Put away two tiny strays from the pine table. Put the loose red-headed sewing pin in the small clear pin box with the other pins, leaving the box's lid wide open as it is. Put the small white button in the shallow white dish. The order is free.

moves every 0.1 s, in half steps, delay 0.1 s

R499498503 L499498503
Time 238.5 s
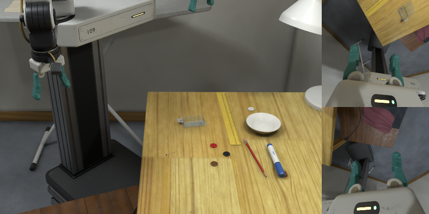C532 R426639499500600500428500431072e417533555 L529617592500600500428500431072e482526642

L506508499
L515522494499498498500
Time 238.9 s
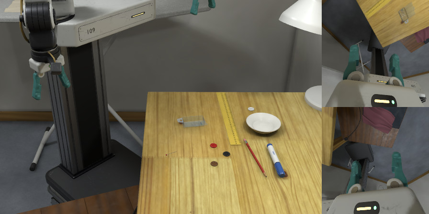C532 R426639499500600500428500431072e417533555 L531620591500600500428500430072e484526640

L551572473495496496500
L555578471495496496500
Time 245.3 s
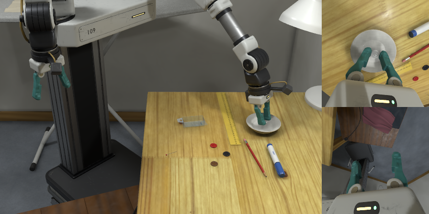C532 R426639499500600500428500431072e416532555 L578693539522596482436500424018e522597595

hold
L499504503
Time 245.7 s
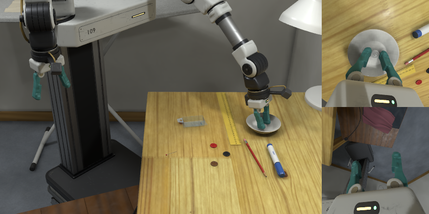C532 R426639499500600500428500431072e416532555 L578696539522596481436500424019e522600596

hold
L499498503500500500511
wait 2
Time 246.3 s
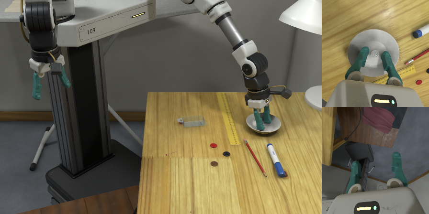C532 R426639499500600500428500431072e416532555 L578696540522596481436500424030e522601596

hold
R515506503499494498500 L499480503
R532516506499486498500 L496462505
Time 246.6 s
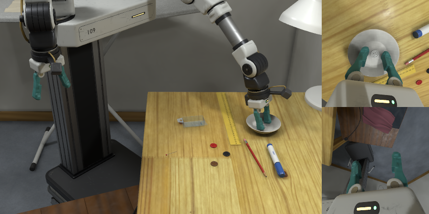C532 R426639499500600500428500431072e416532555 L578695540522596482436500424030e522601596

R554530508498474496500 L490442512
R571538510499468494500 L479432525500500500540
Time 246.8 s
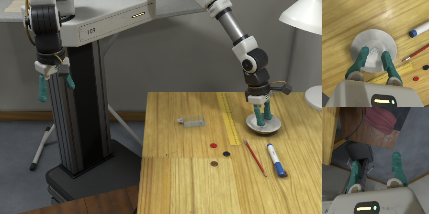C532 R430642499501600500432500426072e417533554 L578691540522596481436500424030e522596595

R581542512499464494500 L463432542500500500540
R582544514499462494460 L448440556500500500540
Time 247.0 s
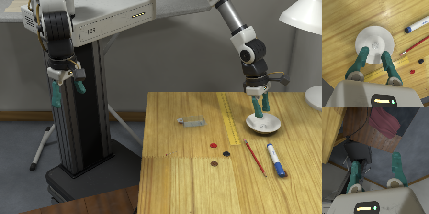C532 R438646500503600500442502419072e419535551 L575683543523595481436500424030e521586595

R583544513499462494460 L439450566501500502540
R585544512498462492460 L437456569501500502537
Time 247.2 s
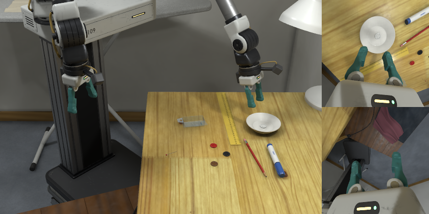C532 R447651501505600501454503411072e422538547 L570678549523595480435500424046e519574597

R585546512498462492460 L436462572
R585546512498460492473 L436462572
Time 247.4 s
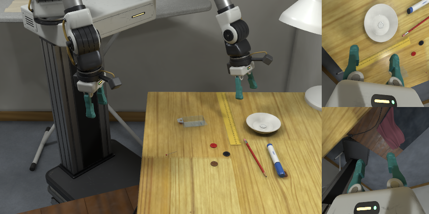C532 R456656502507600501466504406037e425541543 L563673556523595480435500424072e517565599

R585544512496462493500 L440464567
R583544513496462493500 L447468559
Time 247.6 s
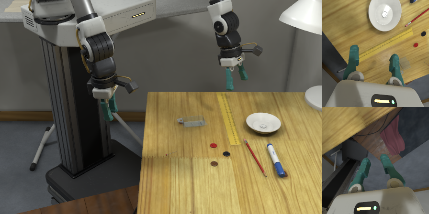C532 R464661503509600502480504402024e429545540 L557670563523595480435500424072e514557603

R583544513498462492500 L461476545
R585546512499462494500 L474484532
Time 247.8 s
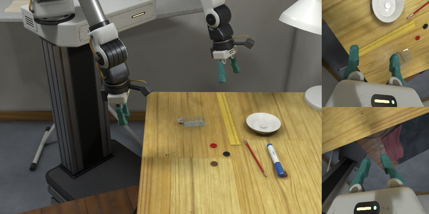C532 R473666504511599503494503400024e433550537 L552666568523595480435500424072e511551606

R585548512499462494500 L486492516
R585548512498462492500 L495498507
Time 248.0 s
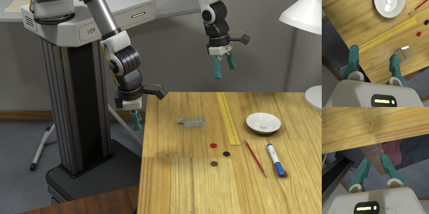C532 R482671505512599505507504400024e437556534 L549665571523595480435500424072e509548608

R575552510498462492500
R566558510498462492500
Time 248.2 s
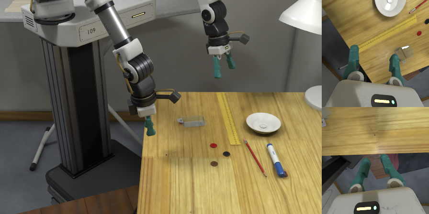C532 R491676506514599506521503402024e441562532 L549665571523596481435500424072e509547608

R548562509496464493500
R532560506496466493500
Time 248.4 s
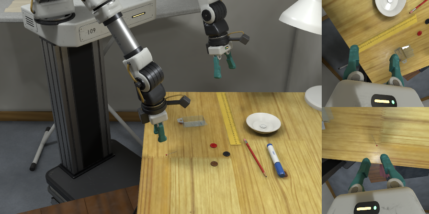C532 R497683507515599508534503406024e445569530 L549665571522596481435500424072e509547608

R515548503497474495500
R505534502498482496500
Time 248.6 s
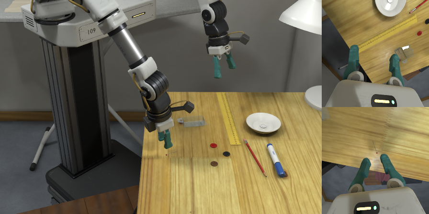C532 R500689508516598509545501411024e447576529 L549665571522596481435500424072e509547608

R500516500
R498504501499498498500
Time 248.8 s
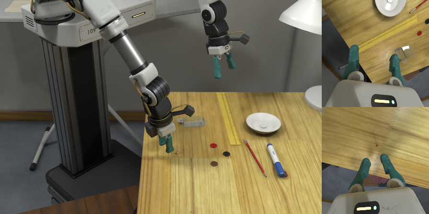C532 R500692508516598510549500413024e447580528 L549665571522596481435500424072e509547608

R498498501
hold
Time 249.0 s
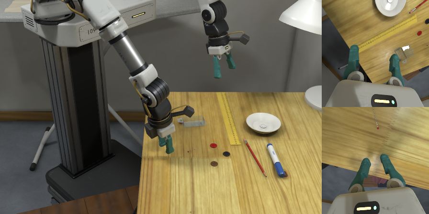C532 R500692508516598509549500413024e447581528 L549665571522596481435500424072e509547608

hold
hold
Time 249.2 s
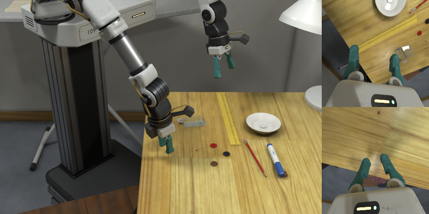C532 R500692508516598509549500413024e447581528 L549665571522596481435500424072e509547608

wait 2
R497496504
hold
